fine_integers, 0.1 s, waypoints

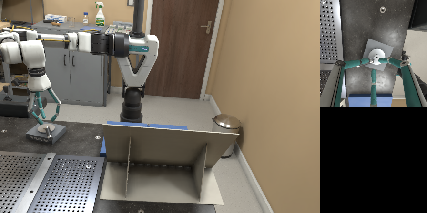R 456 -400 91, -6 6 -100, -85 52 8, 36, tips 0 -24 200, 21 12 200, -21 12 199. Base. Camera 1461 -139 680, -87 19 -45, 15 98 11
45576,-40029,9075,15311,-27182,-1222,3588,0,-2448,19971,2118,1188,19963,-2095,1223,19927,0,0,0

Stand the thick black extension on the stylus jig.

47421,-39159,8607,12876,-24375,-1070,3555,0,-2452,19968,2144,1190,19959,-2127,1210,19917,8,42,0
